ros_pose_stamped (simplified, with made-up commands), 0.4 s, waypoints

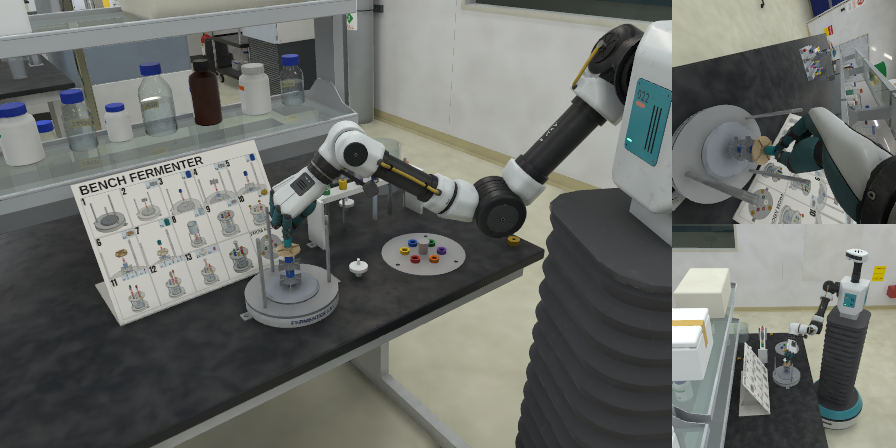R 612 -259 167, 30 -34 -89, 76 65 0, 0, tips 14 40 124, 19 50 126, 6 44 69, -10 40 61, -21 40 55. Base. Camera 567 758 710, -5 -88 -46, -100 7 -4
pose: {position: {x: 0.6123, y: -0.2589, z: 0.1665}, orientation: {x: 0.409, y: 0.882, z: -0.097, w: 0.213}}
gripper: {position: 0.0000}
thumb: {thumb_x: 0.0143, thumb_y: 0.0396, thumb_z: 0.1243}
index: {index_x: 0.0188, index_y: 0.0504, index_z: 0.1255}
middle: {middle_x: 0.0065, middle_y: 0.0436, middle_z: 0.0688}
ring: {ring_x: -0.0096, ring_y: 0.0404, ring_z: 0.0608}
little: {little_x: -0.0213, little_y: 0.0397, little_z: 0.0554}
base: {forward: 0.0000, left: 0.0000, turn_left: 0.000}

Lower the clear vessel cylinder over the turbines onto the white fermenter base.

pose: {position: {x: 0.6123, y: -0.2589, z: 0.1915}, orientation: {x: 0.409, y: 0.882, z: -0.096, w: 0.213}}
gripper: {position: 0.0024}
thumb: {thumb_x: 0.0153, thumb_y: 0.0344, thumb_z: 0.1246}
index: {index_x: 0.0155, index_y: 0.0589, index_z: 0.1254}
middle: {middle_x: 0.0065, middle_y: 0.0436, middle_z: 0.0738}
ring: {ring_x: -0.0095, ring_y: 0.0399, ring_z: 0.0642}
little: {little_x: -0.0211, little_y: 0.0391, little_z: 0.0591}
base: {forward: -0.0004, left: 0.0002, turn_left: 0.000}
